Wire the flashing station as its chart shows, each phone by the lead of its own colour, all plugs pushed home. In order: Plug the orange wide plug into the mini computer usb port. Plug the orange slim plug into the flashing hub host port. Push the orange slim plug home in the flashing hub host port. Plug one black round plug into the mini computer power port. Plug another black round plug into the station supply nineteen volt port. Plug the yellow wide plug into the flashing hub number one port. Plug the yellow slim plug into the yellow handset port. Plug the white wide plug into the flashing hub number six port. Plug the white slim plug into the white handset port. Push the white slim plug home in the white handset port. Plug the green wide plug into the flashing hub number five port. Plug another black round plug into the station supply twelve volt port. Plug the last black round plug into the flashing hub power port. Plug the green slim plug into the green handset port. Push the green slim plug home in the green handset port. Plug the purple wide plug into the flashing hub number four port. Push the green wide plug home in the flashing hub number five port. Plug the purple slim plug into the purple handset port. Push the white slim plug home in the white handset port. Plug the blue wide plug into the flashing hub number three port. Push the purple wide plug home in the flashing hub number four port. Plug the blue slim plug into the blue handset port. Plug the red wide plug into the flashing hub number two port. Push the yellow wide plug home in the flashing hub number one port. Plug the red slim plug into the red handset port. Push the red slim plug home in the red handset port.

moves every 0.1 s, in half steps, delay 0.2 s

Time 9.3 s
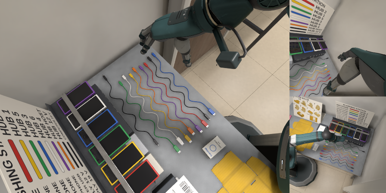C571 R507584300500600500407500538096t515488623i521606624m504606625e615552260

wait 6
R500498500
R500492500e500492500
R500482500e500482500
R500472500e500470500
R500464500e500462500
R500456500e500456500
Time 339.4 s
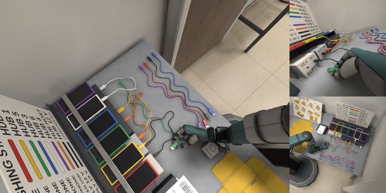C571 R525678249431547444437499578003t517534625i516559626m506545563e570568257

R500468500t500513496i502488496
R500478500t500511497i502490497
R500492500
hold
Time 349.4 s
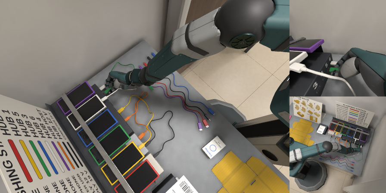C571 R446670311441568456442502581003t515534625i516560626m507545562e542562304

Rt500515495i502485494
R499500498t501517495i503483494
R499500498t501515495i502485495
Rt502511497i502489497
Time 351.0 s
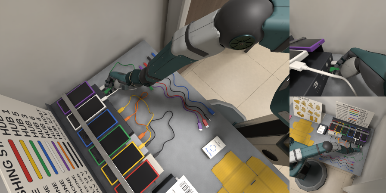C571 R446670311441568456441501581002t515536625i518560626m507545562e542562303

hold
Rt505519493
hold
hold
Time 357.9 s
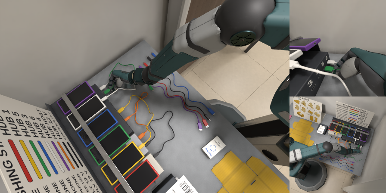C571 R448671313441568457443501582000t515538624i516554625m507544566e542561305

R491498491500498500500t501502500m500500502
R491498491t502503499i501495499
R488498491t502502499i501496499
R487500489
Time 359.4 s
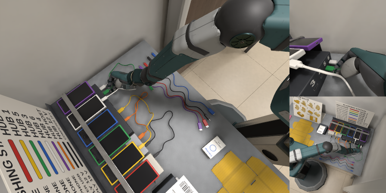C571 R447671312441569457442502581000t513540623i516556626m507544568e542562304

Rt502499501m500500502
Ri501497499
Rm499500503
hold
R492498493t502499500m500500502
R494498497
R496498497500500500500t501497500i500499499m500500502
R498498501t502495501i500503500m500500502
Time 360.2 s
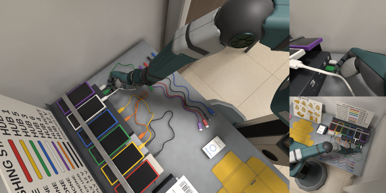C571 R447671312441569457442501581000t514539624i516557626m506544571e542562304

Rt501493501i499505500m500500502
R501500502t501494501i499506500m500500502
R504500503t501495500
R505500504498502501500t501498500i500504500
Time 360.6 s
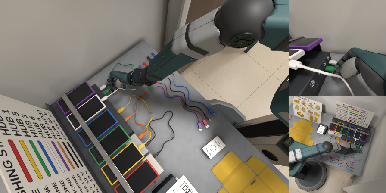C571 R447671312441569457442501581002t515534624i516559625m506544573e542562304

Ri500501500
R503500501500500500500
hold
Rt500501500
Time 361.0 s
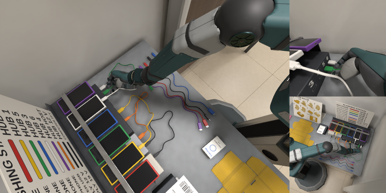C571 R448671313441568457443502582007t515531624i515563625m506544574e542562305

R500498500
R504490503
R509478509500502500500
R522472520500504500500
R535472531500506500500t499505500i500496500
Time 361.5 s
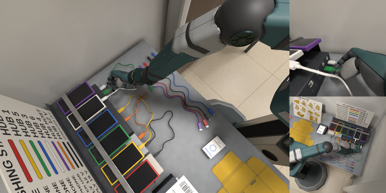C571 R448671313441568457443501582007t516531625i515563625m506544574e542561305

R551470538500508500500
R560464542500510500500t500505500i501495500
R569456542500510500500t500505500i500495500
R572450540502508499500t500505500i500495500
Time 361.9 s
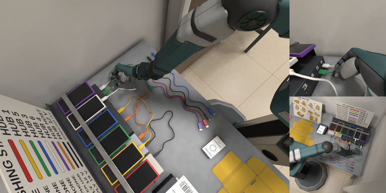C571 R455664319439568460446501584002t515535625i516560625m506544574e543552308

R573432524510500492500t500505500i500495500
R570414507519490485500t500505500i501495500
R565408485529476477500t501505499i501495499
R560418472533468473500t501512496i502489496m500500497
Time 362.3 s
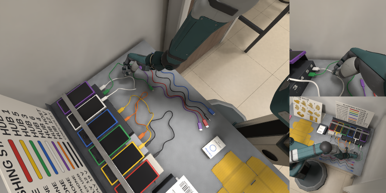C571 R469654326438570464450500587000t515540625i516555626m506544574e548537312

R557446462536462471500t501515494i502486494
R554472461535460472500t500506498i500495498m500500497
R553490459535458472500t501504499m500500497
R553494459532456471500t501503499i501496499m500500497
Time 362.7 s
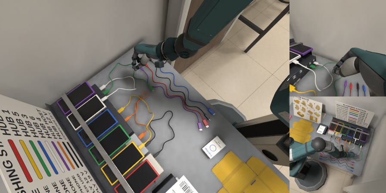C571 R483639323458586472433492574000t515543624i516553626m506544572e557515309

R553496459531456474500m500500497
R554498461529454475500i501496499
R554500461529454475500
R550500463526454477500
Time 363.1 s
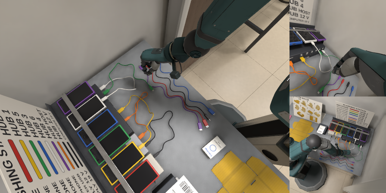C571 R495637316482597484413492548000t515542625i517553626m506544569e562507305

R533498473516468484500
R514498488
Rt500503498
R500500500500500500500
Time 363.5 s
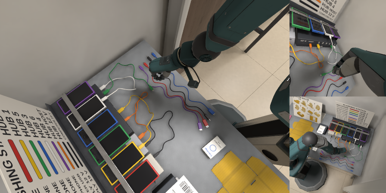C571 R505637309499600500402499520000t515542624i517553626m506544568e565503301

R499500498
Ri500497499
hold
Ri501497499
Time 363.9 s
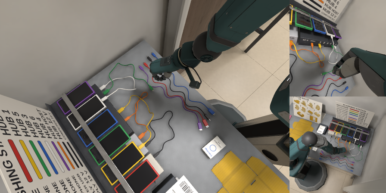C571 R506637309500600500402500519000t515542624i517553626m506544568e565502301

B497500501
B486500501
B470500501
B455500501
B447500502
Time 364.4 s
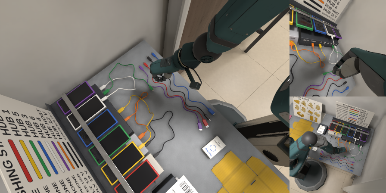C571 R506638309500600500402500519000t515541624i517553626m506544568e567502300

B444500503
B449500503
Ri500498499 B459500502
B474500501
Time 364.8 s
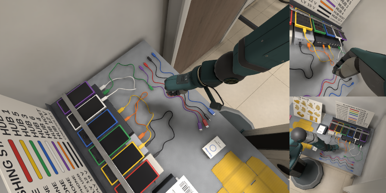C571 R520637291500600500402500518000t515541624i517553626m506544568e579502284

hold
hold
hold
hold
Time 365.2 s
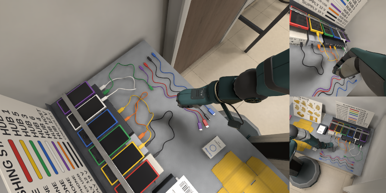C571 R528637281500600500402500518000t515542624i517553626m506544568e587502274

hold
R537538496506492499500
R570580494512484500500
R588600490515480499500
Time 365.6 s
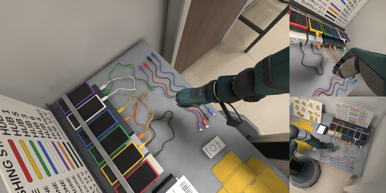C571 R527637282500600500402500518000t515542624i517553626m506544568e587502275

R589598488515480499500
R589600488515480499500
R581596490513482499500
R558572493511486499500
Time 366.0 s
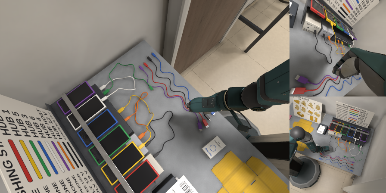C571 R541652281500600508400500507000t515542624i517553626m506544568e578514276

R530544497
R511528499
R503524501
R500522500
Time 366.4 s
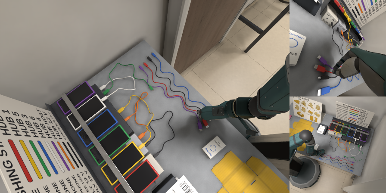C571 R555669279500599517400500496000t515542624i517553626m506544568e569531278

R500516500
R500512500
R500510500
R496508497501498502500
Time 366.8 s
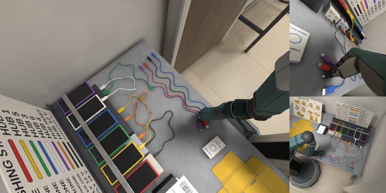C571 R555674279500599517400500496000t515542624i517553626m506544568e568535278

R494504494t501505499i501495499
R490502490500496500500t501509497i501491497m500500499
R486500487500496500500t501510497i501490496m500501498
R482500485500494500500i501490496m500500497
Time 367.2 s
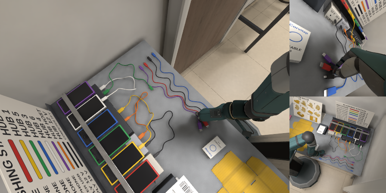C571 R555676279499598517400500495000t515543623i517553625m506544568e567537278

R483500486t502510497m500500497
R487496489500496500500m500500497
R491490491t503511497i502489496m500501498
R494484494
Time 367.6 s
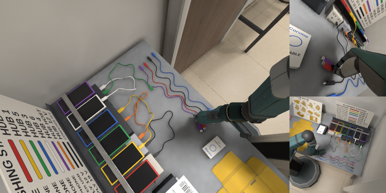C571 R552676276499598517400500492000t513543624i517552625m506544565e567537275

R498482496i501489496m500501499
R500486500
hold
hold
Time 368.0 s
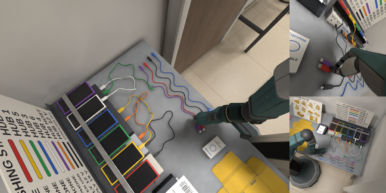C571 R550674275498598517400500490000t514544624i518553626m506545563e568534274

Rt502503499i501496499
R502496499t502502499m500499501
R504472500505494502500t502498499i501500499m500500502
R510450501512486505500t501490500i499507500m500498507
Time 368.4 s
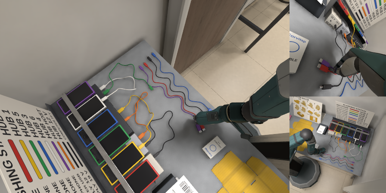C571 R550673275498598517400500491000t513544624i516554626m506545563e568533274

R520458503521476509500t501486500i499512500m500499507
R527484503527470512500i498511500
R528502505533466514500
R528504505535466515500m500500502
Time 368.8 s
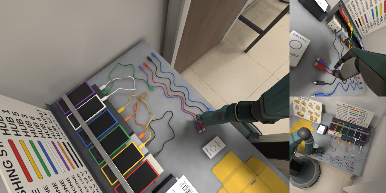C571 R553665276491596527402497478004t515533624i516561626m506544569e570527273

R530504504535466515500m500500502
R530506504537468514500m500500502
R528508505538470516500m500500502
R528506505535474515500m500500502
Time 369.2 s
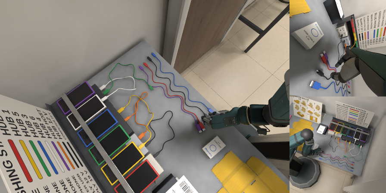C571 R557665277476587543410496458011t515529624i515565626m507544572e567535273

R520504503524484510500
Rt500501500
R501500502503498501500
hold
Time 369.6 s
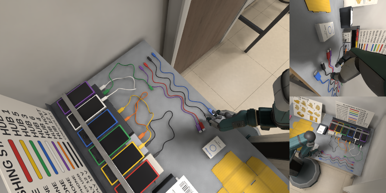C571 R562666278459572556419500441011t515528624i515566626m507544574e564546273

R500500500
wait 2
R500518500t500501500i500498500
R502534499t501505499i501495499m500500498
R502540499t500501500i500499500m499500500
